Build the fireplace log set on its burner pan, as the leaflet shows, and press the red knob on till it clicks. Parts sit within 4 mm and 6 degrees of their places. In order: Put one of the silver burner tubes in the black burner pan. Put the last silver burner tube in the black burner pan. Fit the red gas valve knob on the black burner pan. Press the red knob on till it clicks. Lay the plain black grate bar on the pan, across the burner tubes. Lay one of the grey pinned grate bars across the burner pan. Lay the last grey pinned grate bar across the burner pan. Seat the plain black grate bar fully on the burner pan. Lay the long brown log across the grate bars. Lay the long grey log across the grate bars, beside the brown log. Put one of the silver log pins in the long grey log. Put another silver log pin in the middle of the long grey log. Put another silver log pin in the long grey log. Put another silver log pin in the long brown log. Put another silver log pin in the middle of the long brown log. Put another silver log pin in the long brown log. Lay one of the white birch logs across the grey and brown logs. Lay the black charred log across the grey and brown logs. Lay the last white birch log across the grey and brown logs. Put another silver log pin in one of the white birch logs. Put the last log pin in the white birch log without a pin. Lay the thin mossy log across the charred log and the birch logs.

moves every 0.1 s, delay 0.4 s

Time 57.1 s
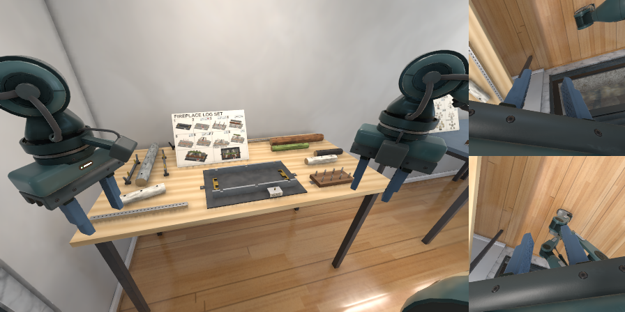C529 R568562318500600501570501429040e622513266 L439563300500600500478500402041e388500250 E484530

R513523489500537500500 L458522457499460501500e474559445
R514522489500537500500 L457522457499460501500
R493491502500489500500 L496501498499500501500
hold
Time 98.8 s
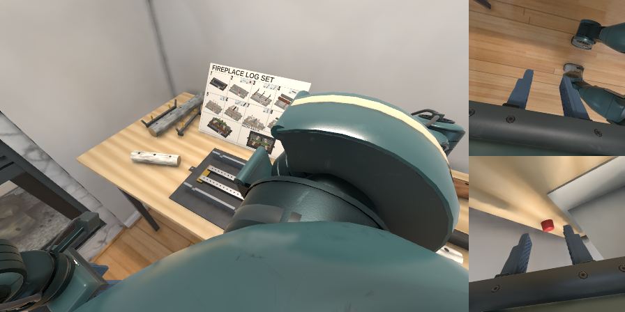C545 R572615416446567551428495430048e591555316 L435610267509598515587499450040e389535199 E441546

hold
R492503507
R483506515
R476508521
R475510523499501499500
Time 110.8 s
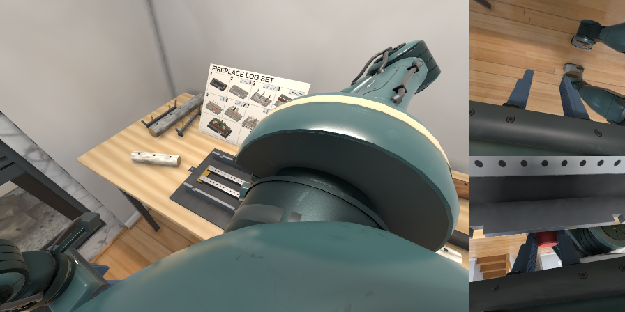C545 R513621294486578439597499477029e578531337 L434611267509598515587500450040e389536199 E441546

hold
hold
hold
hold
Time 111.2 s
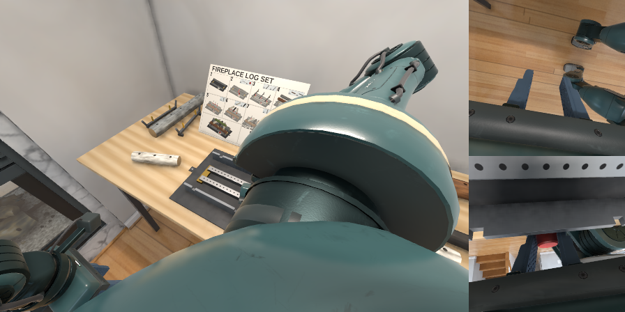C545 R513622295486577438597500477029e577531338 L434611268509598515587500450040e389536200 E441546

hold
hold
hold
R500500501
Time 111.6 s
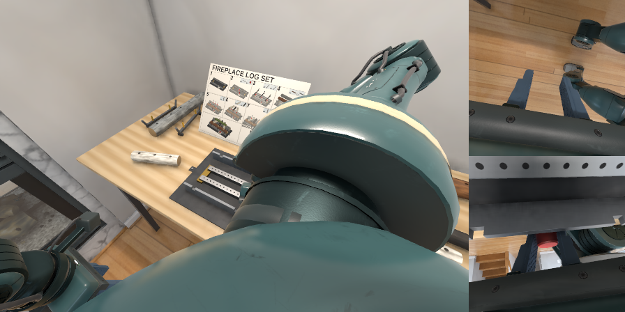C545 R513621294486577438597500477029e578531337 L435610267509598515587500450040e389536199 E441546

R500498501
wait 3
R500501501
R500503501500500500513
hold
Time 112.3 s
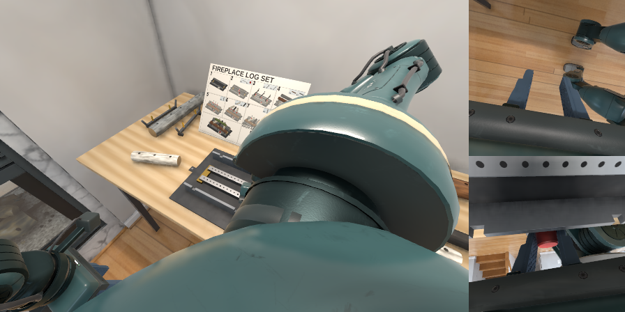C545 R513621294486577438597500477029e578531337 L435610267509598515587499450040e389536199 E441546

hold
hold
R500499499
R500493498
R499486497
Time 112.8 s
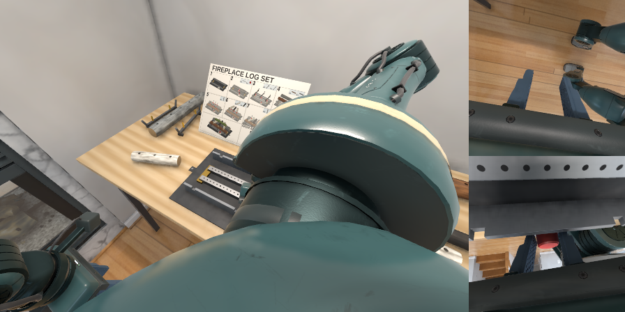C545 R513622295486577438597499477037e578531337 L435611267509598515587499450040e389536199 E441546

R499484496
R499486497
R500492498
R500497499500500500500
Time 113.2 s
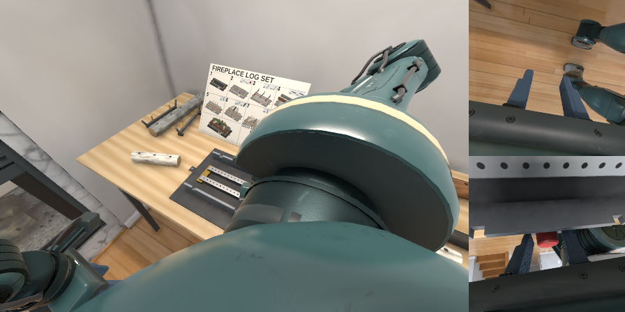C545 R513620294486577438597500477042e578530337 L435611267509598515587499450040e389536199 E441546

hold
R500500500500500500470
hold
hold
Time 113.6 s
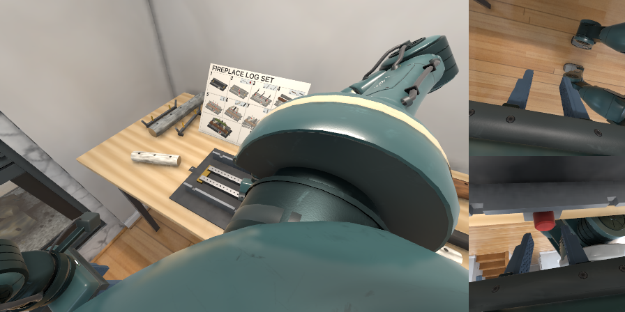C545 R513615293486577438597500477042e581528334 L435611267509598515587499450040e389536199 E441546

hold
hold
hold
R500501500
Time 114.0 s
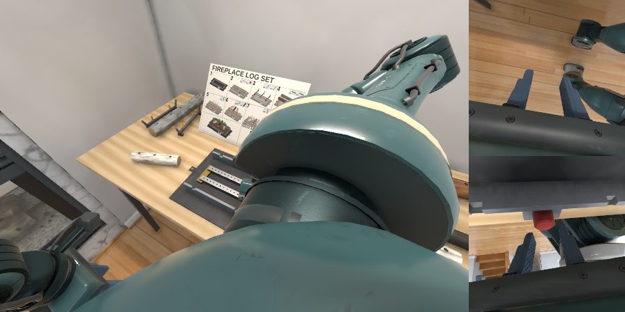C545 R513615293486577438597500477031e581528334 L435611267509598515587499450040e389536199 E441546

R499504500
R499507499
R500508498
R501509498
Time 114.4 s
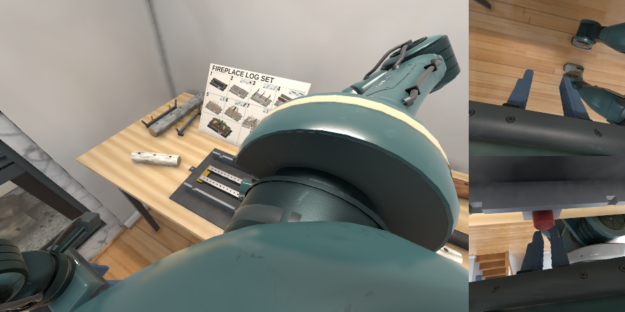C545 R513615293486577438597500477012e581528333 L435611267509598515587499450040e389536199 E441546

R500512498
R500514498
hold
hold
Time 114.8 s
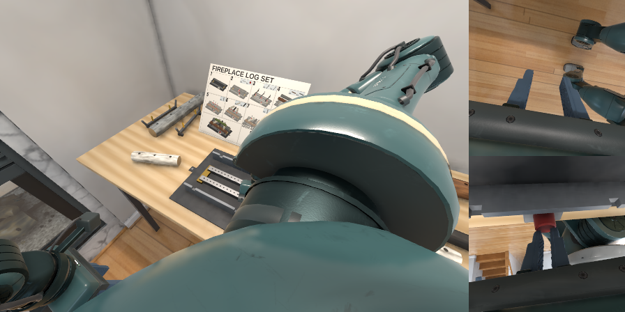C545 R512616293486577438597500477012e580529335 L434611267509598515587500450040e389536199 E441546

hold
hold
R500505499
R501497501501500500530
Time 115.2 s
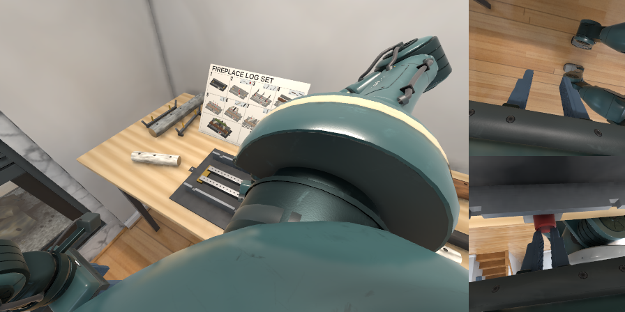C545 R512616293485577437597500477012e580529335 L434611267509598515587500450040e389536200 E441546

R501495501501500500500
hold
hold
R500500500
L500501500
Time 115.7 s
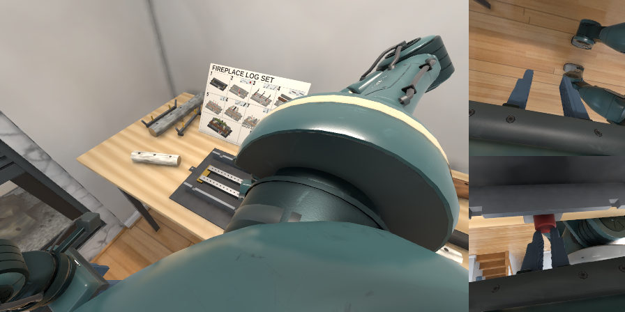C545 R513616293485577438597500477015e580528334 L435611267509598515587499450040e389536199 E441546

R500501500
R500506502
R501511503
R501512503
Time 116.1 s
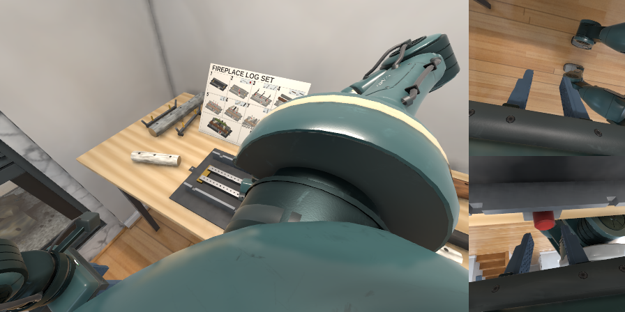C545 R513615293486577438597500477042e581528334 L435610267509598515587500450040e389535199 E441546

R500510503
R500506502
hold
hold
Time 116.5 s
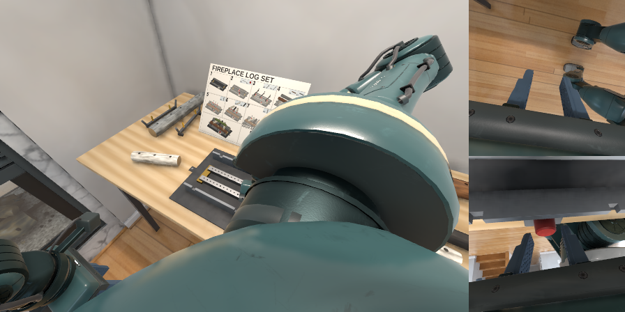C545 R513618294486577438597500477042e580529335 L434611267509598515587499450040e389536199 E441546

R500500500500500500460
R500500500500500500460
R500500500500500500463
hold
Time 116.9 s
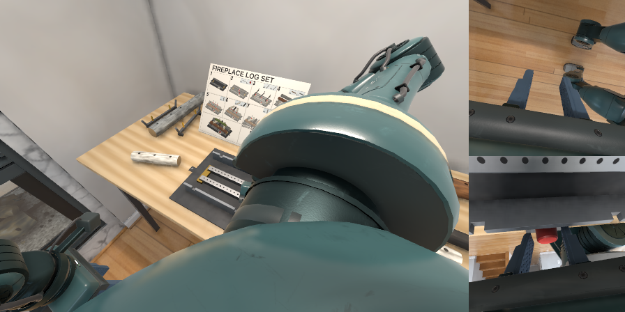C545 R513620294486577438597500477042e578530337 L435611267509598515587499450040e389536199 E441546

hold
hold
R500499501
R500498501
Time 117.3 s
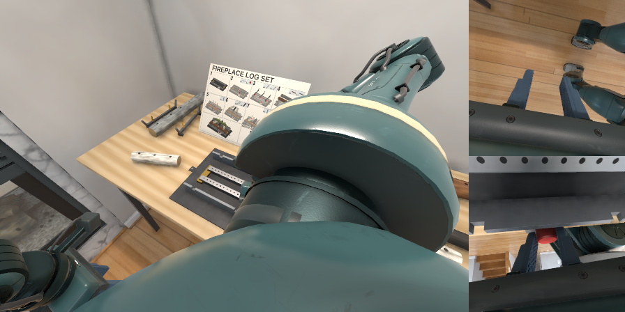C545 R513620294486577438597500477029e578530337 L435611267509598515587499450040e389536199 E441546

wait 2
R500498500500500500513
hold
R500498501
hold
R499494501e505501495
R498483503
R495475512
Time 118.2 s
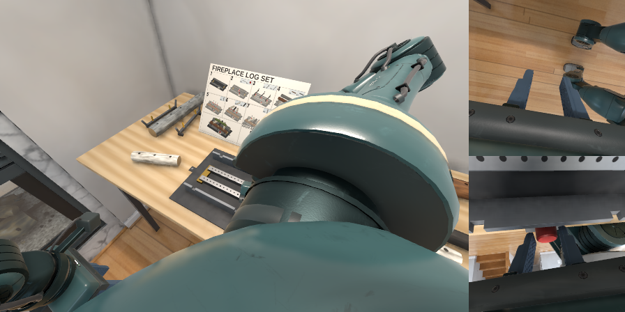C545 R513619294485577438597500477039e579529336 L435611267509598515587500450040e389536199 E441546

R489474527
R482477540501500500500
R477482545503500499500
R472486543510500497500
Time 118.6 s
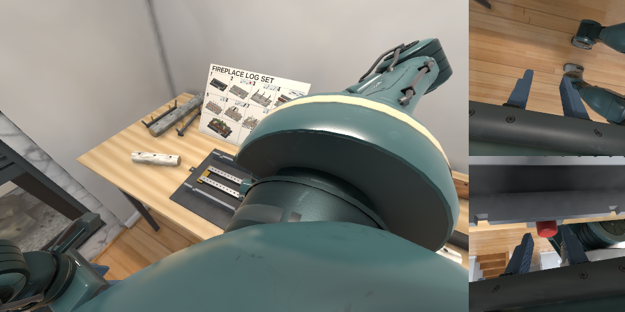C545 R513616295485577438597500477042e581529334 L434611267509598515587500450040e389536199 E441546

R466489537520499495500
R463491528528500493500
R463492518533500492500
R468494511532500493500
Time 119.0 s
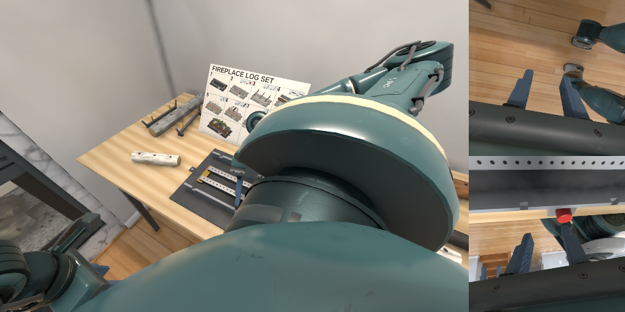C545 R506607310486579440597500477042e581530334 L435611267509598515587500450040e389536199 E441546

R474495506527500495500
R483496503518501497500
R492498501509501499500
hold
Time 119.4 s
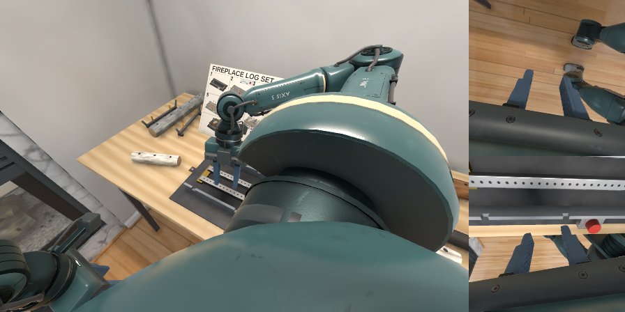C545 R491602322495596473597499477042e567535346 L435611267509598515587500450040e389536199 E441546

hold
hold
hold
hold
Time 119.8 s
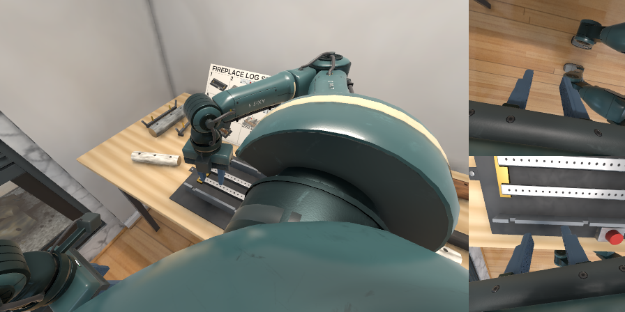C545 R483601324500600501597500477042e552540354 L435611267509598515587499450040e389536199 E441546

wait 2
B500500499
B500501497
B500503494
R500500499 B500505491
R500500499 B501507487
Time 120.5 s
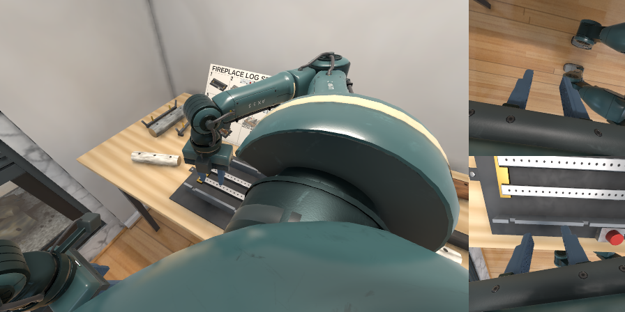C545 R483601324500600501597500477042e552540354 L435611267509598515587499450040e389536199 E441546

B501509484
B501510481
B501512477
B501513474
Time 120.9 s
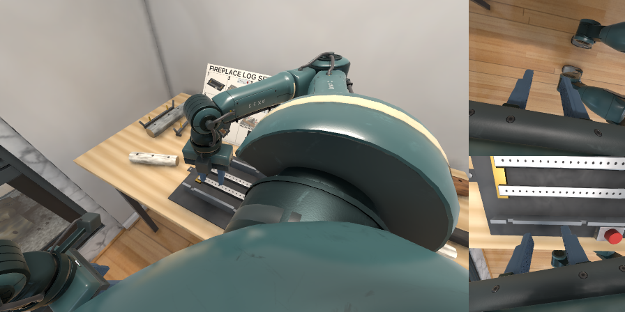C545 R483601324500600501597500477042e551540355 L435611267509598515587499450040e389536199 E441546

B501515471
B502517468
B502519465
B502520462
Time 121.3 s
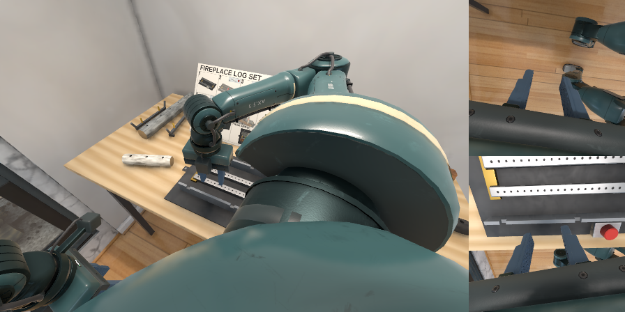C545 R483601324500600500597500477042e551540355 L434611267509598515587500450040e390536199 E441546

B502521459
B503522457
B503524454
B503525451
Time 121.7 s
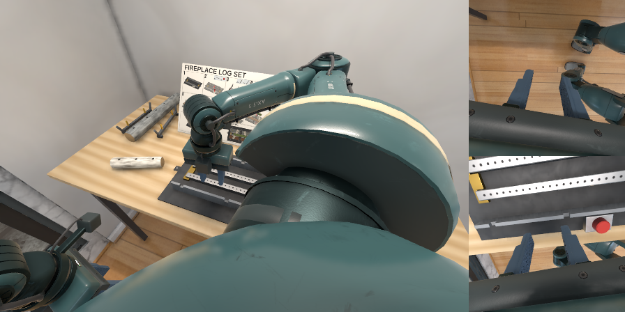C545 R483601324500600501597500477042e551540356 L435611267509598515587499450040e390536199 E441546

B503527449
B504528446
B504529444
B504530442
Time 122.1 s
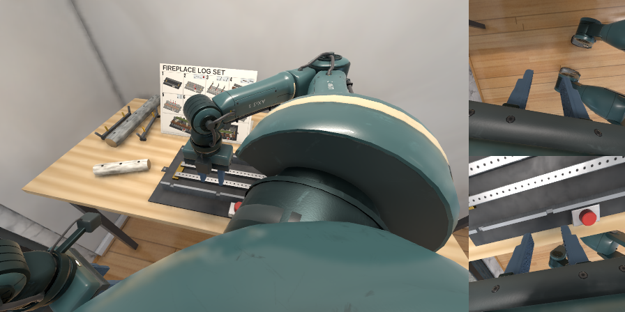C545 R483601324500600500597500477042e550540356 L435611267509598515587499450040e390536198 E441546

B504532439
B504533437
B504534435
B505535433
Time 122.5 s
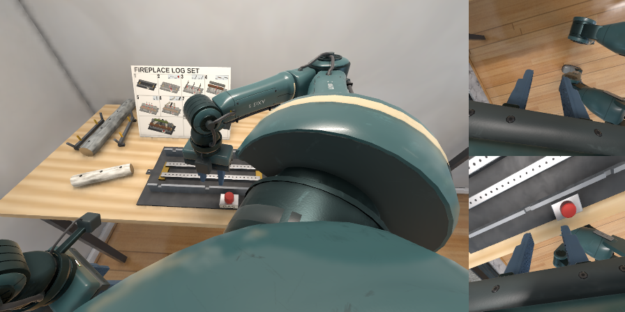C545 R483601324500600500597500477042e550540357 L435611267509598515587499450040e391536198 E441546

B505535431
B505536430
B505537429
B505538427
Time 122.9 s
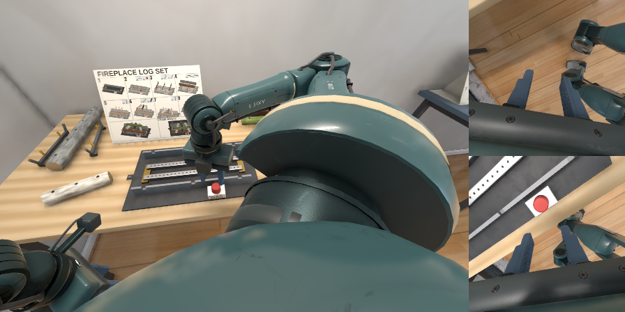C545 R483601324500600501597501477042e549540357 L434611267509598515587499450040e391536198 E441546

B506538425
B506539424
B506540424
B506540423
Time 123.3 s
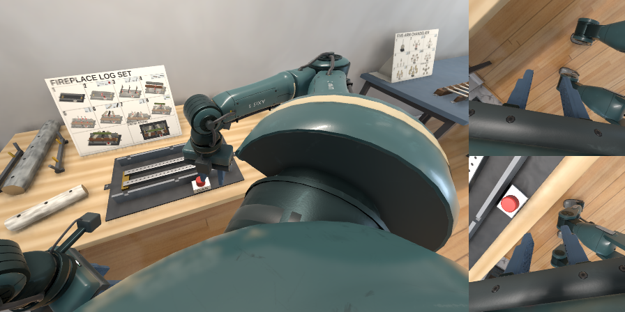C545 R483601324500600501597501477042e549540357 L434611267509598515587499450040e391536198 E441546

B506540422
B506541421
B506541421
B506541421
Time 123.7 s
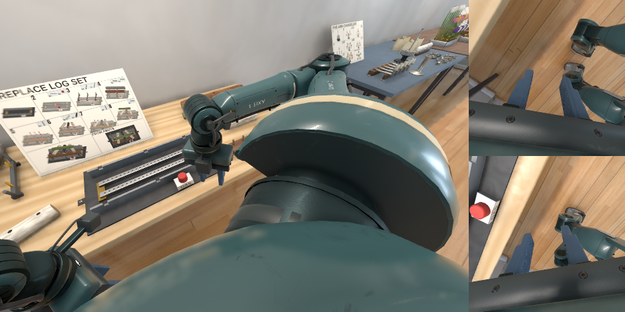C545 R483601324500600501597501477042e549540357 L434611267509598515587499450040e391536198 E441546

B506541420
B506542420
B506541420
B506541420
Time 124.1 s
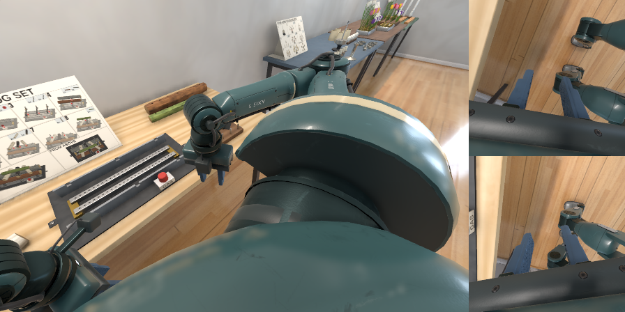C545 R483601324500600501597501477042e549540358 L434611267509598515587499450040e391536198 E441546

B506541420
B506541422
B506540422
B506540422
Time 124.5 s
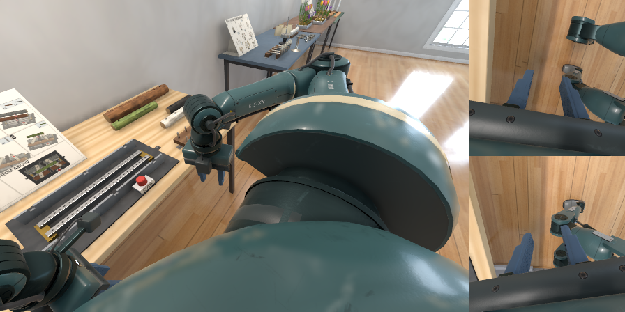C545 R483601324500600501597501477042e549540358 L435611267509598515587499450040e391536198 E441546

B505540423
B505539425
B505538426
B506538427
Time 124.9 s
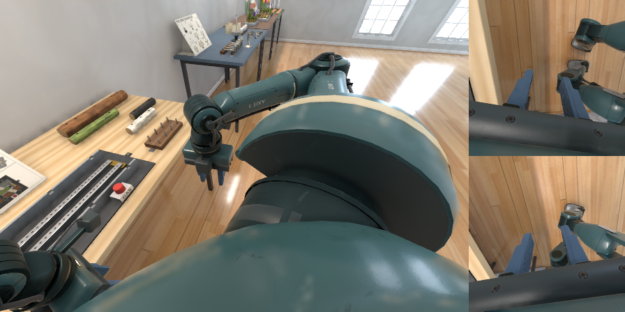C545 R483601324500600501597501477042e549540357 L435611267509598515587499450040e391536198 E441546

B505537429
B505536430
B505535432
B505535433
